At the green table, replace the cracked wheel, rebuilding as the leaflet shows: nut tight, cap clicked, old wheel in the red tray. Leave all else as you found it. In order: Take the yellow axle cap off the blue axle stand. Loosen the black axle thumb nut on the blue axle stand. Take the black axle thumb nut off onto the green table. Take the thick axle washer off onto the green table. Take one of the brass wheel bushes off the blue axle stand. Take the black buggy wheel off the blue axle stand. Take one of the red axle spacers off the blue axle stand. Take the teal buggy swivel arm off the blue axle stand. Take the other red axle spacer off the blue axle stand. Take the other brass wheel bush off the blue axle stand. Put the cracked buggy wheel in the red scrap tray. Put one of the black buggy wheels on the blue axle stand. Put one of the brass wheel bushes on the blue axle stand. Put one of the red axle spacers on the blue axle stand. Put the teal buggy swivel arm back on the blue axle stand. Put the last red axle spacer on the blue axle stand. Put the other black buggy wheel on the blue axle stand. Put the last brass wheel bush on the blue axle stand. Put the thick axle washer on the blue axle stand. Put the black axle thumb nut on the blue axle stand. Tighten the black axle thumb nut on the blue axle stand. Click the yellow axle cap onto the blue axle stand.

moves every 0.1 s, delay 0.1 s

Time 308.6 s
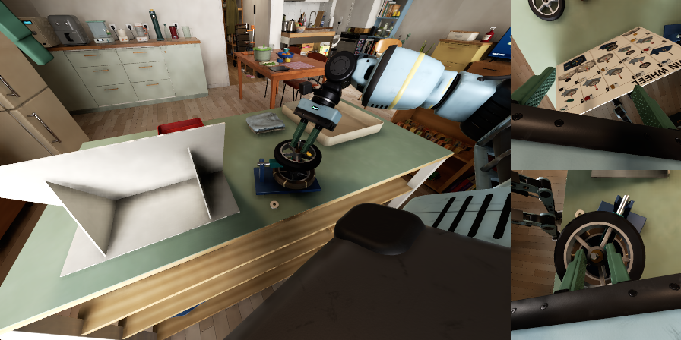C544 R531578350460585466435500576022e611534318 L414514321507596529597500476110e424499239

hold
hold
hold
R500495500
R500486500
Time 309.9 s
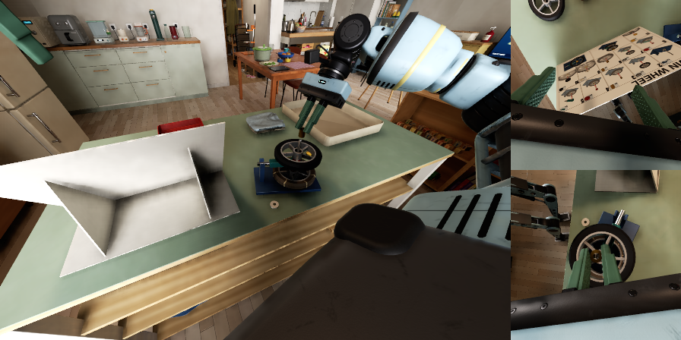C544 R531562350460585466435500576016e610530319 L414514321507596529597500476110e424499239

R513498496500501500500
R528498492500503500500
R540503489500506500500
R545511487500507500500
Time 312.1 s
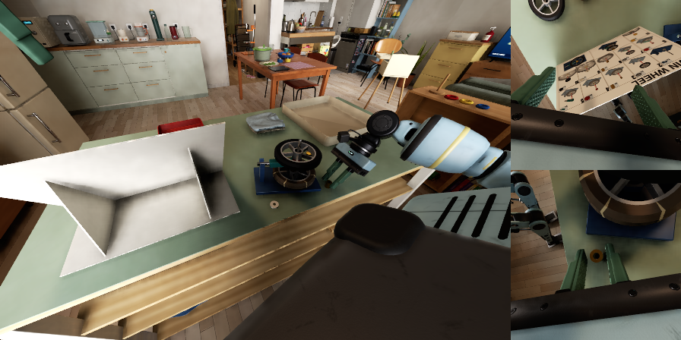C544 R559607342451585480462500593032e632560292 L414514321507596529597500476110e424499239

R500493500
R500482500500499500500
R500468500500497500500
R499456500500495500500
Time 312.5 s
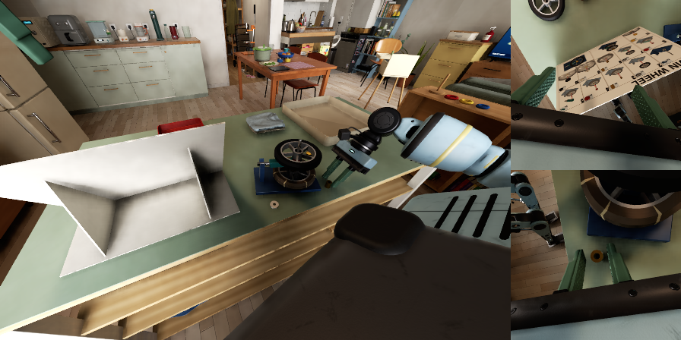C544 R559603342451585479462500592031e632560292 L414514321507596529597500476110e424499239

R496449501500492500483
R492447502500490500500
R485449506500489500500
R477454512500489500500
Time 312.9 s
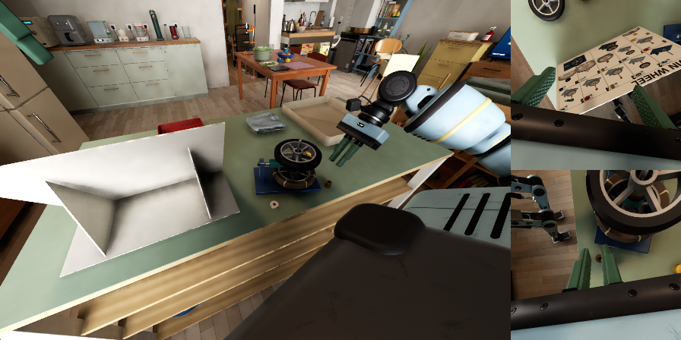C544 R558582343454585475452500588014e629554299 L414514321507596529597500476110e424499239

R469465518500489500500
R463478521500490501500
R465488520500493501500
R474495515500496500500e476481518
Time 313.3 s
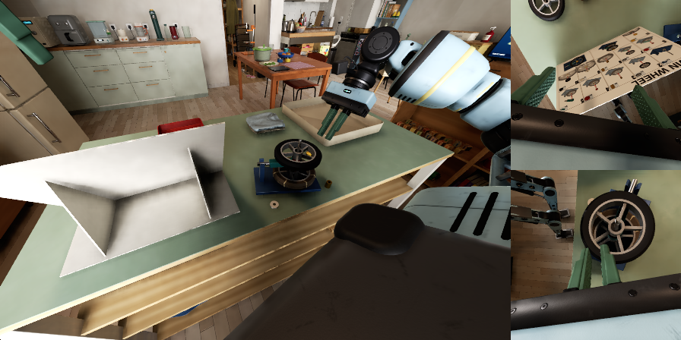C544 R545566351458585467438500579014e618537313 L414514321507596529597500476110e424499239

R484499509
R494501504
R499500501
hold
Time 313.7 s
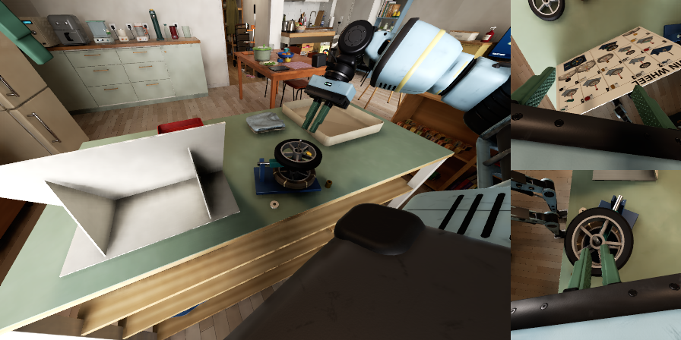C544 R537565355460585466435500576014e611531318 L414514321507596529597500476110e425499239

hold
R500514500
R501529501500499500500
R501533501
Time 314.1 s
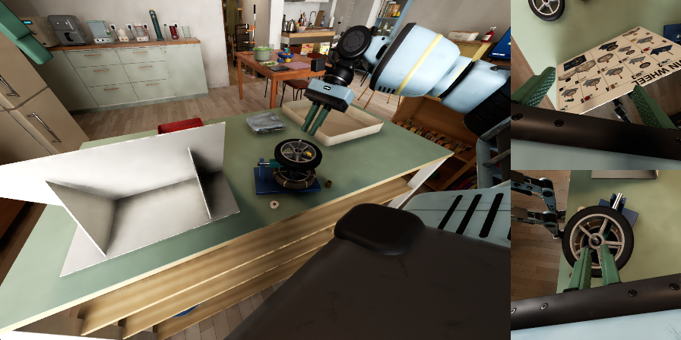C544 R537569355460585466435500576014e611532318 L414514321507595529597500476110e425499239

R500529501
R500522500
R500515500
R500507500
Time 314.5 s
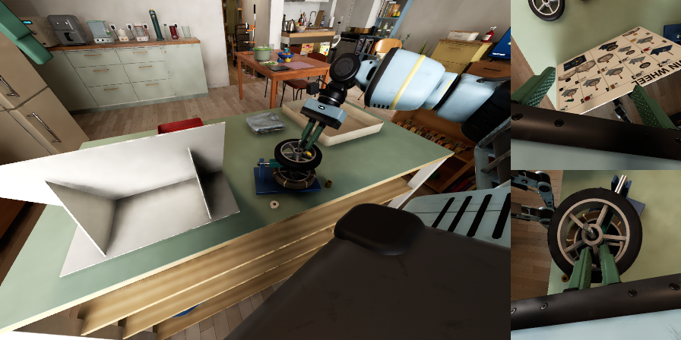C544 R538581355460585465435500576014e612535318 L414514321507596529597500476110e425499239

hold
hold
R500500500500500500485
hold
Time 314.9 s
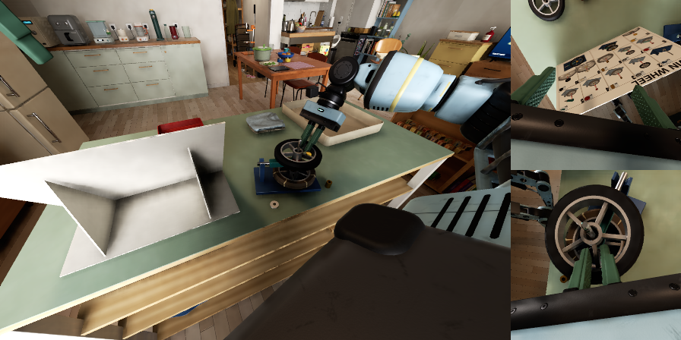C544 R537582355460585466435500576014e612535318 L414514321507596529597500476110e425499239

hold
hold
R500498500
R500489500
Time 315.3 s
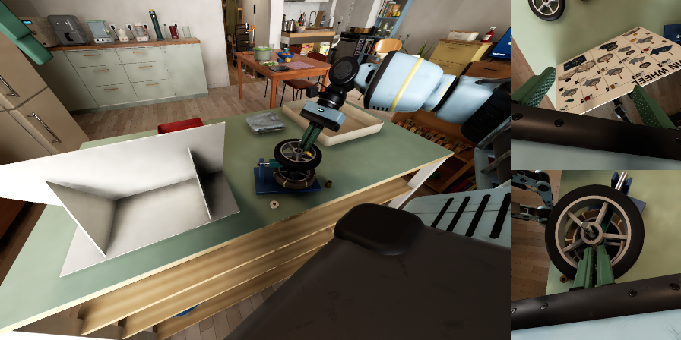C544 R537582355460585466435500576005e612535318 L414514321507596529597500476110e425499239

R500477500
R500467499
R500463499
R500469500
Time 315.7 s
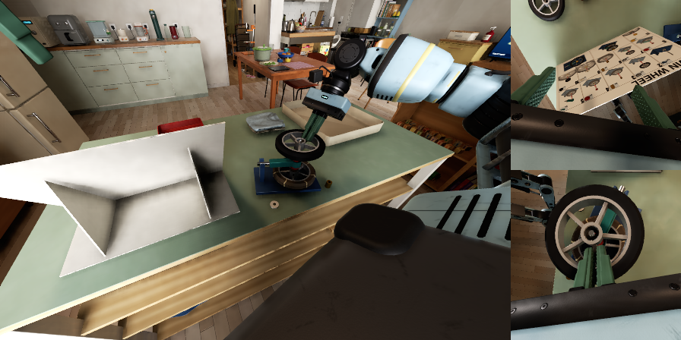C544 R537571355460585466435500576005e611533318 L414514321507596529597500476110e425499239

R500480500
R500489500
hold
hold
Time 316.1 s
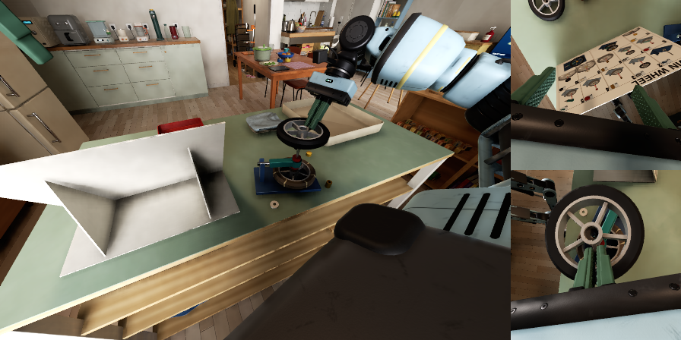C544 R537563355460585466435500576005e610530318 L414514321507596529597500476110e425499239

hold
R511493503
R523487507
R535491511
R543502514
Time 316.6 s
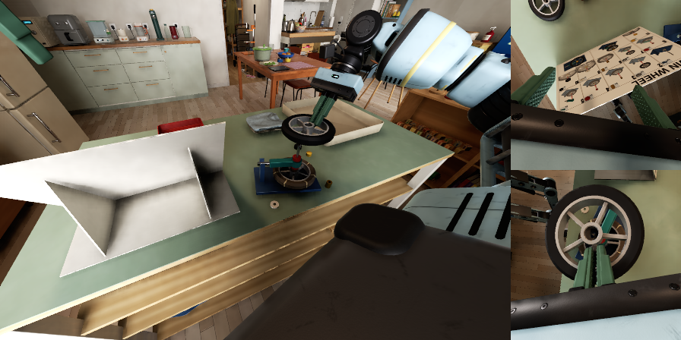C544 R542560357460585466435500576005e611530317 L414514321507596529597500476110e425499239

R545515515
R543527515500500500500
R539535513
R534539512500501500500
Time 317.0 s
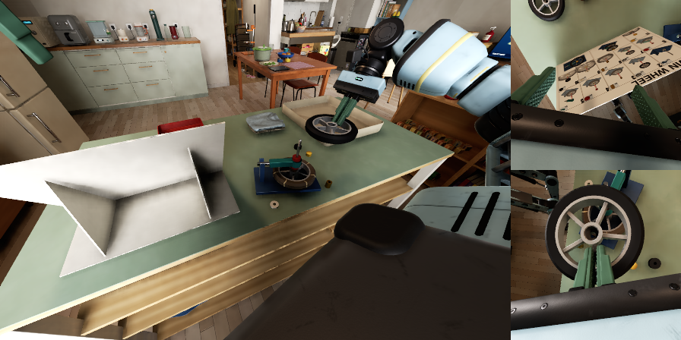C544 R561566363460585465435500576005e616535314 L414514321507595529597500476110e425499239

R531542511
R527545510
R522548509
R517548507
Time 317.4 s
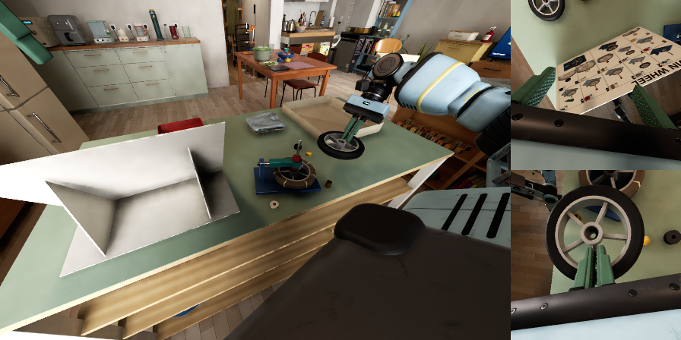C544 R575584368459585465435500576005e618540313 L414514321507595529597500476110e425499239

R510543504
R504536502
R501524501e499505502
R500514500 Le501498500
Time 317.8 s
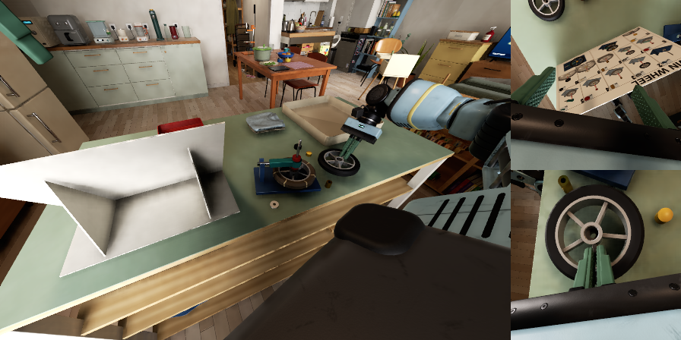C544 R581604369460585465435500576005e617542314 L414514321507596529597500476110e425499239

R500507500
hold
hold
hold
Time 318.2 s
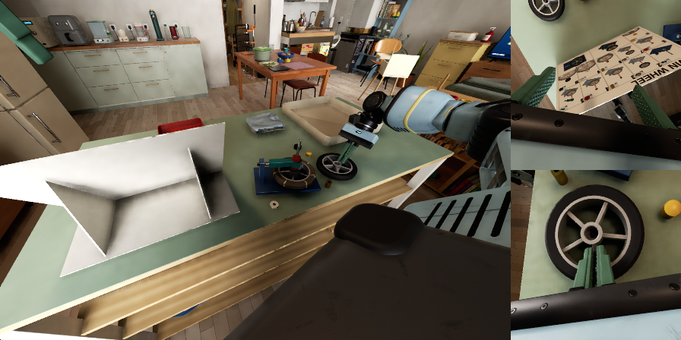C544 R581607370460585465435500576005e616542315 L414514321507595529597500476110e425499239

R500502500500501500510
hold
hold
hold
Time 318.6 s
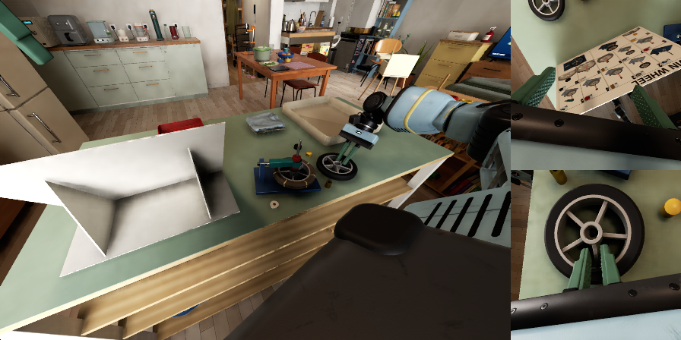C544 R581608369460585466436500577015e616542315 L414514321507596529597500476110e425499239

R500498499
R500489500
R499479500
R493470496
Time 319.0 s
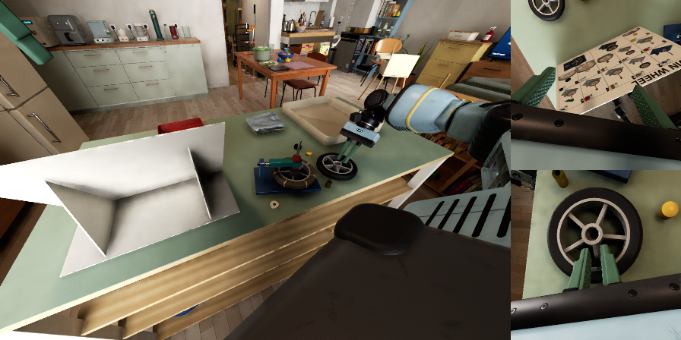C544 R581605369459585466436500577015e617542314 L414514321507596529597500476110e425499239

R486464493500499500525
R477463490
R470466487
R465469486
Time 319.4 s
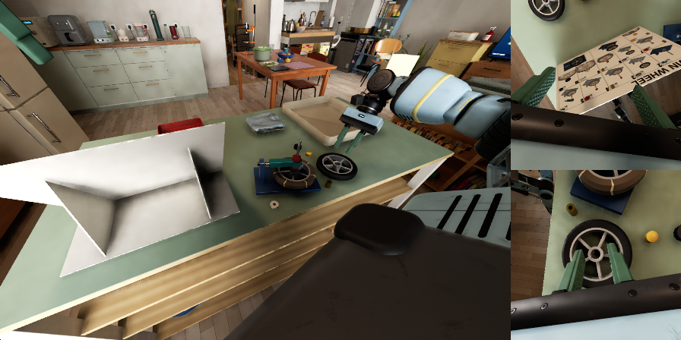C544 R573589366460585466435500576040e619541312 L414514321507596529597500476110e425499239

R463472485499500500500
R461474484e496494505
R460476484e493494507
R460478484
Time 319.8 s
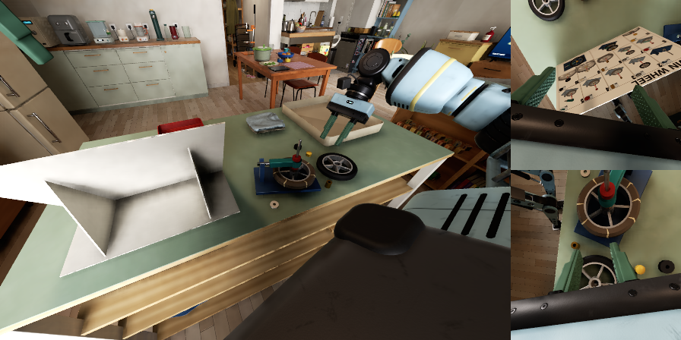C544 R556577360460585466436500576040e618539313 L414514321507596529597500476110e425499239

R459478484
R461480484
R465483485
R473488489
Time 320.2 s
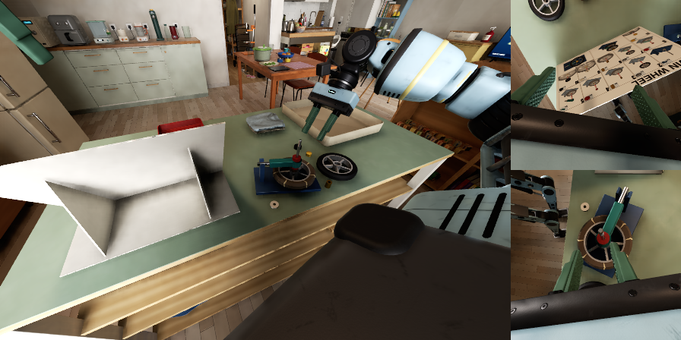C544 R538568353459585466436500576040e614534316 L414514321507596529597500476110e425499239

R482493493500500500500
R491497497
hold
hold
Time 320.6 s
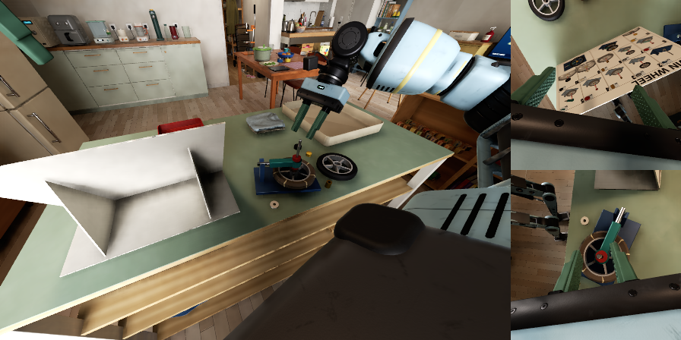C544 R531565350460585466436500576040e610530318 L414514321507596529597500476110e425499239

R501500500
R500501500
R500511500
R500523500
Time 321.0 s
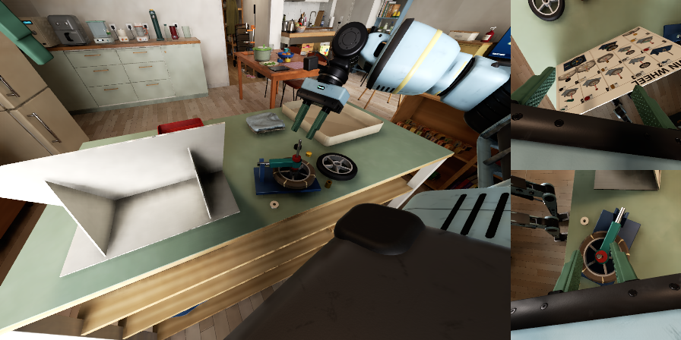C544 R531566350459585466436500576040e610530318 L414514321507596529597500476110e425499239

R500533500
R500536500
R500530501
R500522500
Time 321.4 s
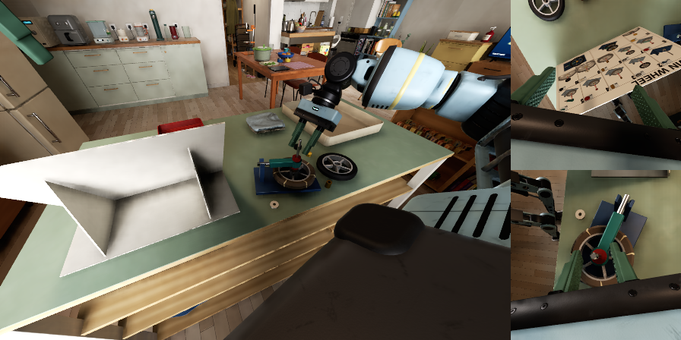C544 R532580350460585466435500576040e611534318 L414514321507596529597500476110e425499239

R500515500
R500511500
hold
R500502500
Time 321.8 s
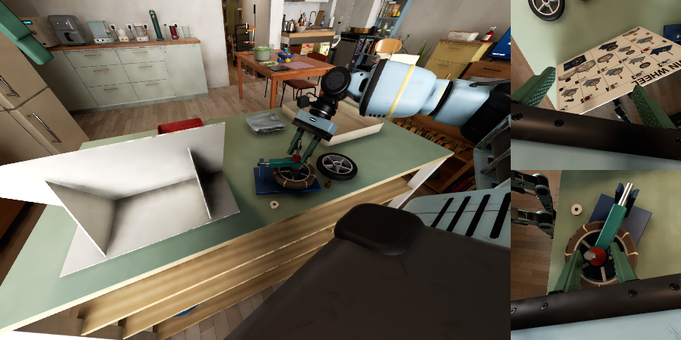C544 R532586350460585466435500576040e611535318 L414514321507596529597500476110e425499239

R500500501500500500460
hold
R500500500
hold
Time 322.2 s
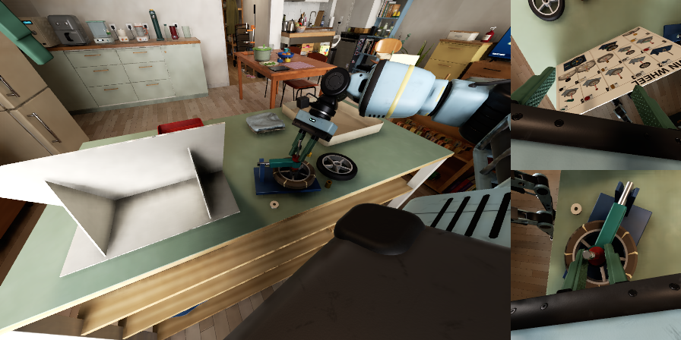C544 R532586350460585466435500576025e611535318 L414514321507596529597500476110e425499239

R500498500e501504500
R500488500
R500476500
R500463499
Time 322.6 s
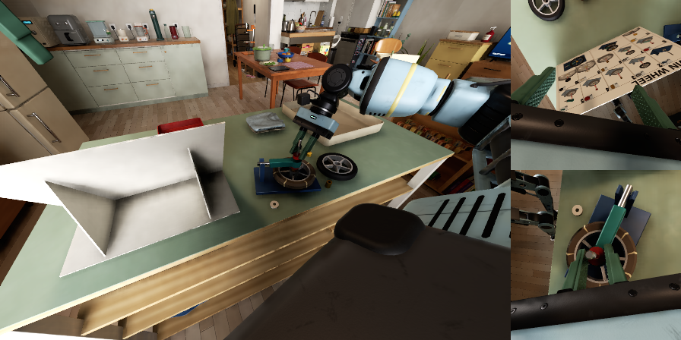C544 R532583350459585466435500576024e611536318 L414514321507596529597500476110e425499239

R500458499
R500465499
R500476500
R500488500
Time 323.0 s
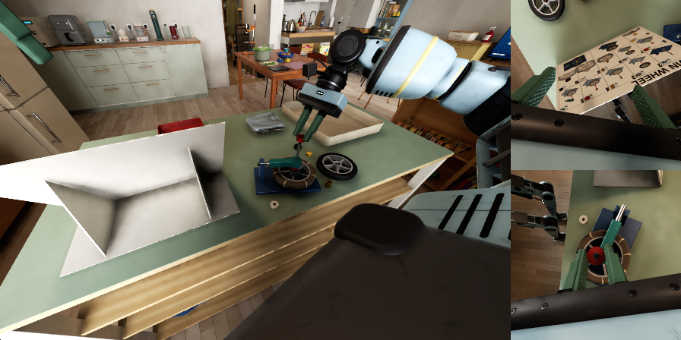C544 R532567350459585466436500577024e611532318 L414514321507596529597500476110e425499239

hold
hold
hold
R493497503500501500500
R485495508500502500500
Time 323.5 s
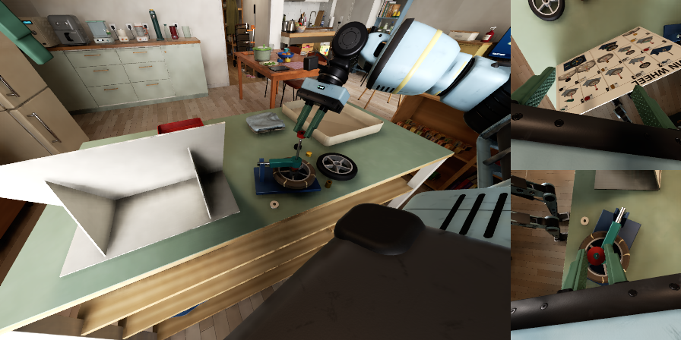C544 R531565350459585466436500577024e610530318 L414514321507596529597500476110e425499239

R474503515500503500500
R465514520500505500500
R461522523500507500500e469495517
R460527524500509501500e468500517
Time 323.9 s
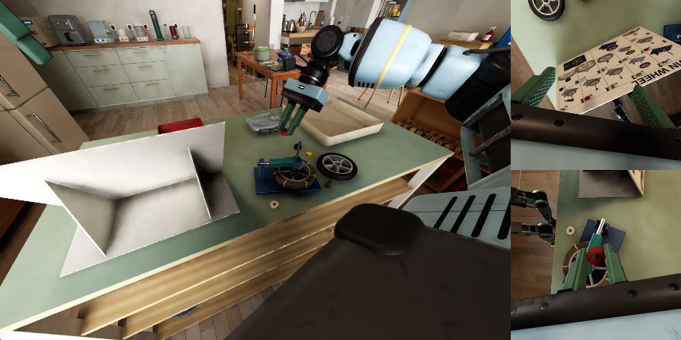C544 R519568357458585468440501580024e601526323 L414514321507596529597500476110e425499239

R461531522500509501500e468504516
R462533522500509500500
R464536521501510500500
R466538520501509501500
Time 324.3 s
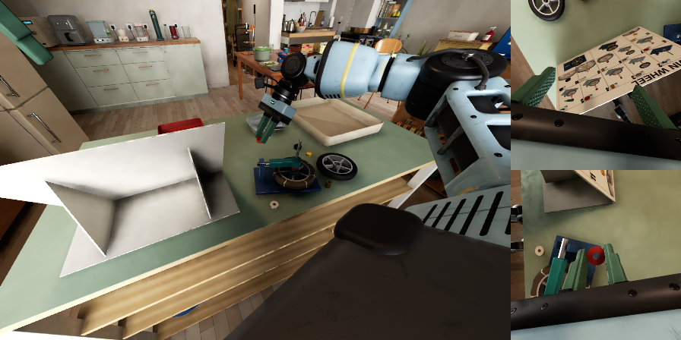C544 R502582367454585473451501587024e586527330 L414514321507596529597500476110e425499239

R471541518500508501500
R476544515500507500500
R485542509501505500500
R493536504501503500500
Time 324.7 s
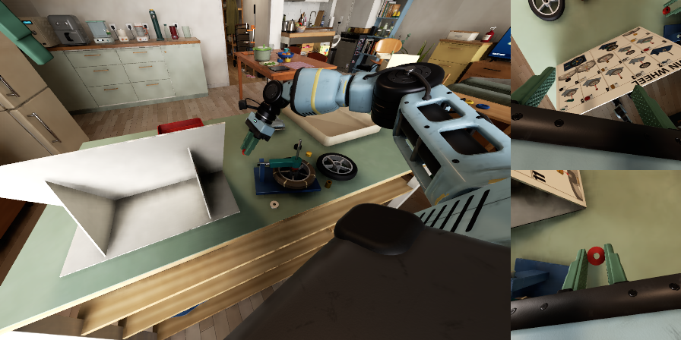C544 R490600374452585479461501592024e573533335 L414514321507596529597500476110e425499239

R499525502
R500515500
R500507500
hold
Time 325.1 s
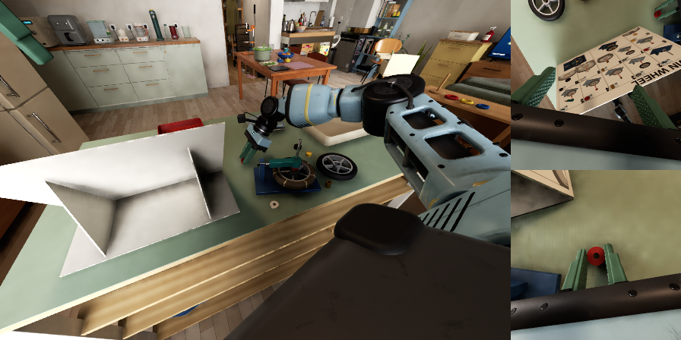C544 R489609375451585480462500593024e570538336 L414514321507596529597500476110e425499239

hold
hold
R501502500500500500516
hold
hold
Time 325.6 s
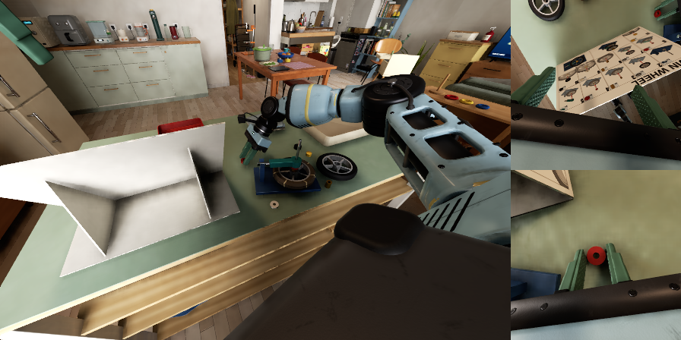C544 R490610375451585481462499593037e570538336 L414514321507596529597500476110e425499239

hold
R500496499
R500487499
R503473498500501500500
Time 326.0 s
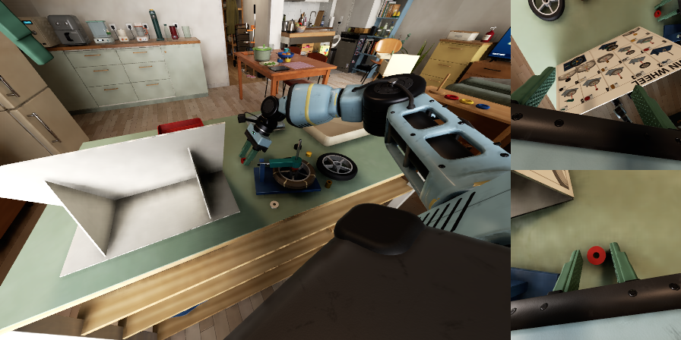C544 R490608375451585480462500593040e570538336 L414514321507596529597500476110e425499239

R509463495500503500500
R516458492500505500507
R522459488499506500500
R526462486499507500500e538486486
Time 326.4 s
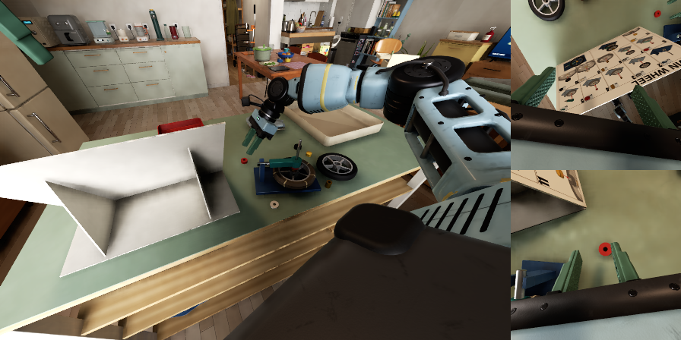C544 R495592372450585483468499595047e577530333 L414514321507596529597500476110e425499239

R529465484500507499500e540491484
R532468482500507499500
R533470481500507500500
R536473480499508500500
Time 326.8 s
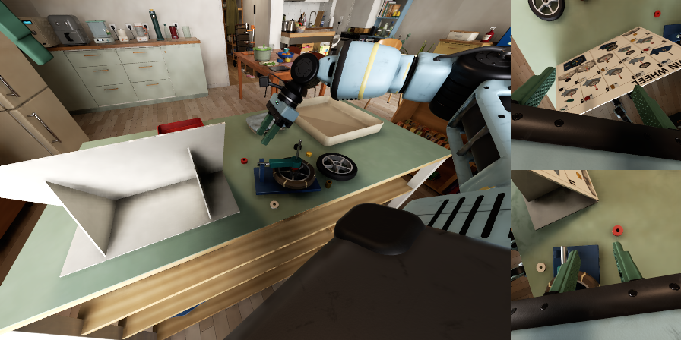C544 R507577365448585489479500598047e595526326 L414514321507596529597500476110e425499239

R538476480499507499500
R537480479500506499500
R537485479500505500500
R531491483499504500500
